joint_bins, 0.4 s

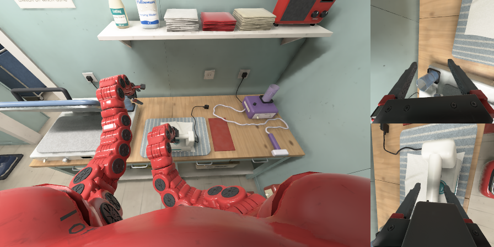R joints -21 9 -27 24 -77 -33 101, 564 33 139, 41 -24 -88, -91 0 -42, 59. L joints 44 21 -25 14 -14 -31 91, 790 266 277, 54 -8 -84, -83 -19 -52, 78. Torso joints 824. Camera 158 -1 822, 59 -3 -80, -4 -100 0

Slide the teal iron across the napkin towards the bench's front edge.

133 128 130 126 133 129 132 177 128 128 128 128 128 128 128 247 128
